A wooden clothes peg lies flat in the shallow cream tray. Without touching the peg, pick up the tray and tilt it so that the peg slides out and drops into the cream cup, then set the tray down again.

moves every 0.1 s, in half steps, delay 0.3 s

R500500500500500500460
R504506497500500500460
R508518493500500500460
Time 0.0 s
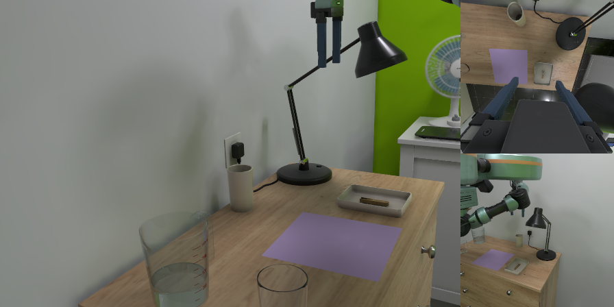C516 R557531528500600500554500584080e629489532

R518538486500500500471
R528560480
R535576475
R537584474
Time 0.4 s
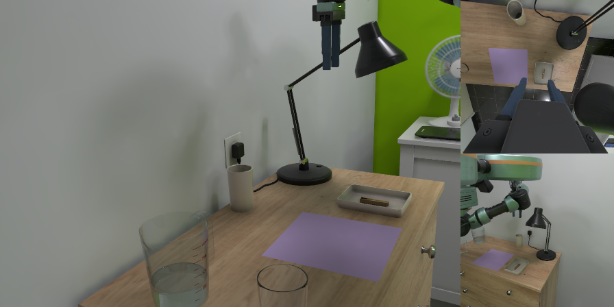C516 R558534527500600500554500584040e630490532

R538590472
R536592471
R535592475
R532592476
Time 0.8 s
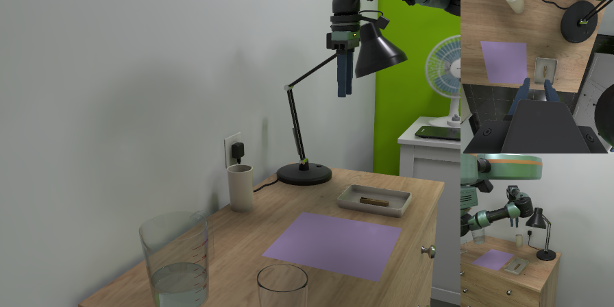C516 R566551521500600500554500584030e638497535

R529594476
R528596480
R524598483
R519598485
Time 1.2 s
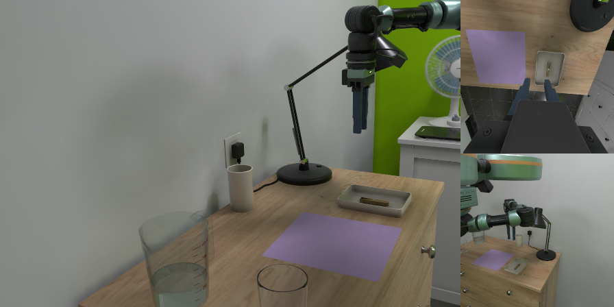C516 R574572515500600500554500584030e645507537

R514588489
R510576494
R506556496
R501534498
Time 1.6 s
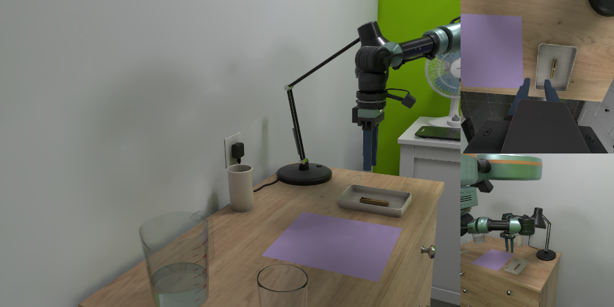C516 R579594512500600500554500584030e648518537

R500518500
hold
hold
R500502500
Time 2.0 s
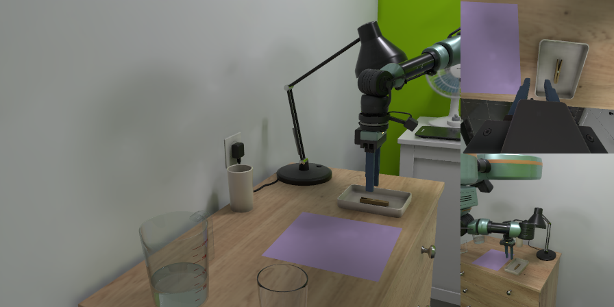C516 R580605511500600500554500584030e648524537

R500510500
R500522500
R500540500
R499552497502500501500e495532496
R499548497e495530496
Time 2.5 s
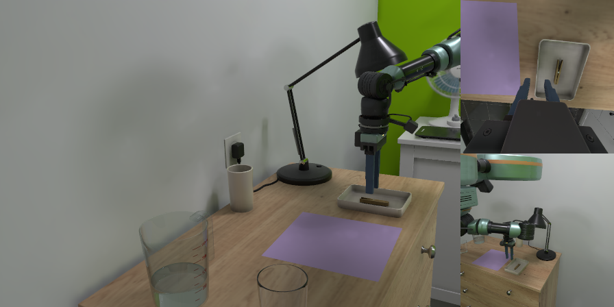C516 R580606511500600500554500584030e648525537

R500538500e497522496
R502522501
R500512500
hold
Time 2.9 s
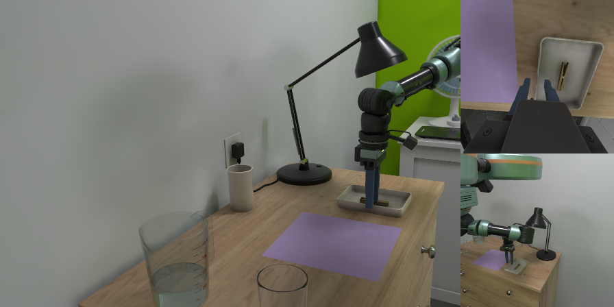C516 R579616511500600500554500584030e647530536

hold
R500500500500500500470
hold
hold
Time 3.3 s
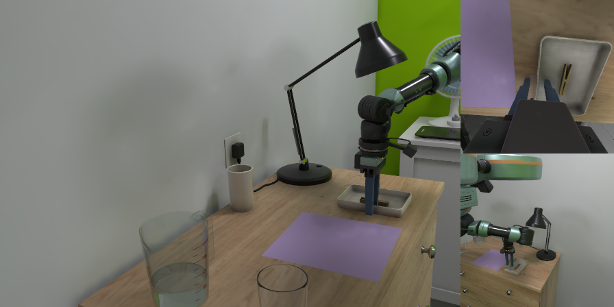C516 R580619511500600501554500584030e647532536

hold
hold
hold
R500488500
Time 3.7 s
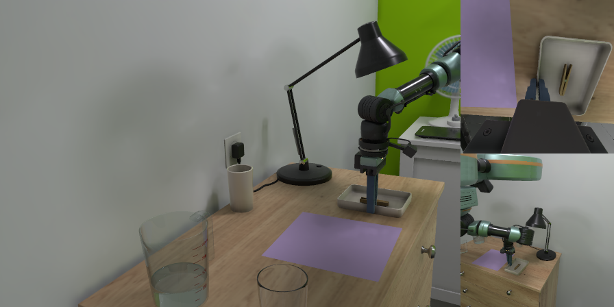C516 R580619511500600501554500584002e647532536

R498476499
R493462501
R488452501
R488458501
R488472501
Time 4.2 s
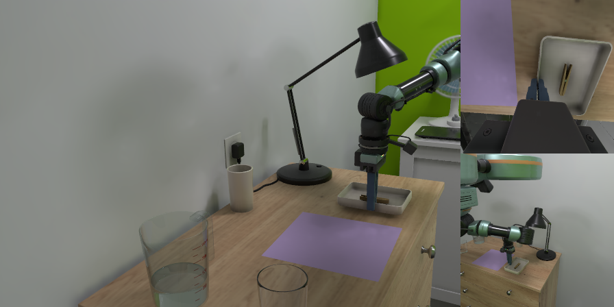C516 R579617511500600501554500584002e647531536

R493486501
hold
hold
R495492493499500502500
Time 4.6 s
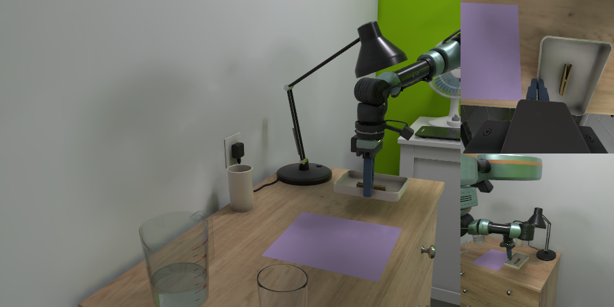C516 R577608511500600500554500584002e645526537

R488484483496504503500e498508499
R476480471490510506500
R464478460483516512500
R456476454480520515500
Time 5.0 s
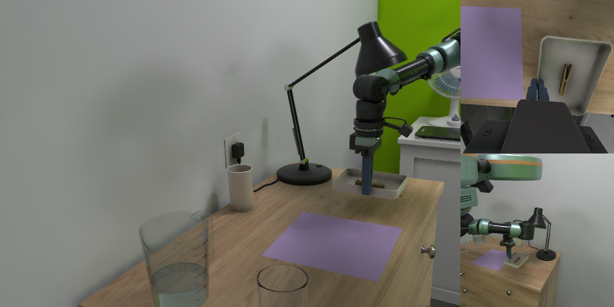C516 R576606510499600500554501584002e645526537

R449474455480522517500
R445474458480522519500
R442472463479520521500
R440468468481522522500
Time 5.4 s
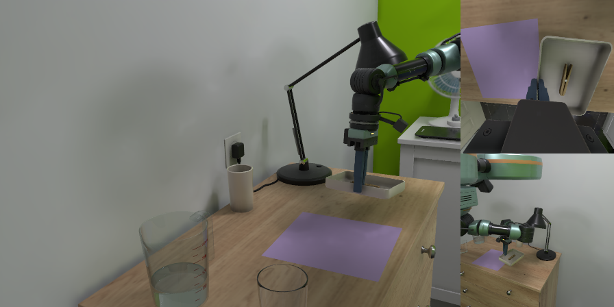C516 R568602501489599488564516575002e644529536

R437464474482522523500
R435464477484522523500e493528492
R435462484485522522500e491532491
R434458490484522523500e491528491
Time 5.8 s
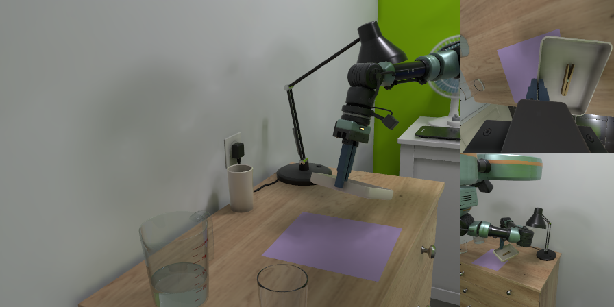C516 R555595493471593476571537560002e643534535

R433458496486522524500e491524491
R433458501488522525500
R433456505488522525500
R436456513490522526500
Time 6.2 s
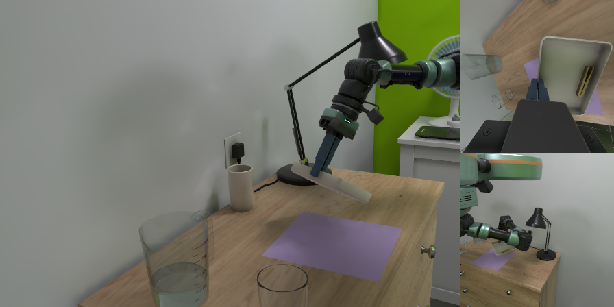C516 R540586490452583472572556542002e641540534

R438454519491522527500
R439454524491522527500
R440454527493522528500
R444456533493522528500
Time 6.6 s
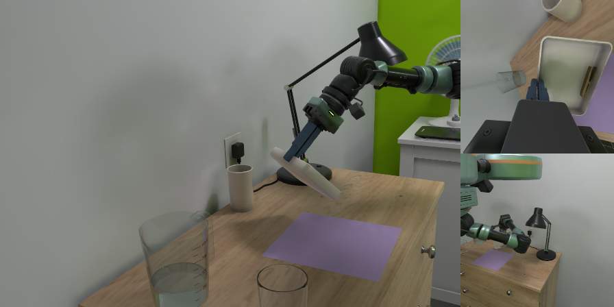C516 R525577492432569476565572525002e639546532

R448456539496522527500
R451456541496522527500
R454458544498522528500
R460462550499522529500
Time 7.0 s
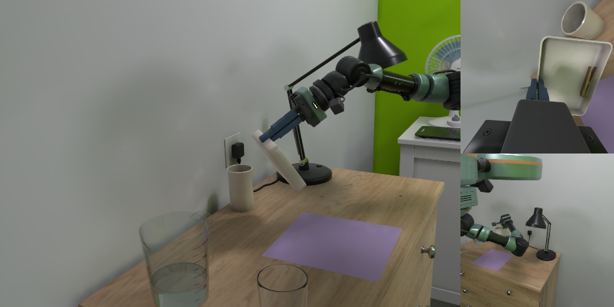C516 R512567499416553485552585510002e636551529

R463464553499522529500
R466468557499522529500
R471478559500522527500
R474500554503518521500
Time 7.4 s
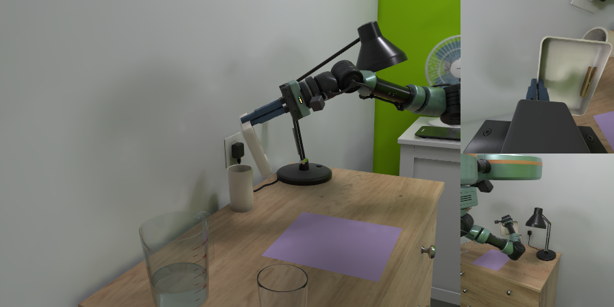C516 R502558509406534499534594501002e633559524

R477520547504512515500e486540460
R483524530502506510500e490532466
R491520514e493518479
R498510504500502500500e496508489
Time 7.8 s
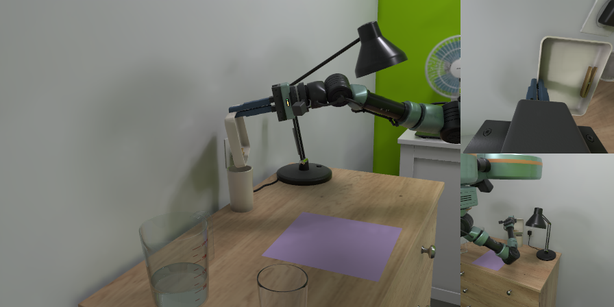C516 R496555521402516513516599499002e630567516

R499504502
R500500500
hold
hold
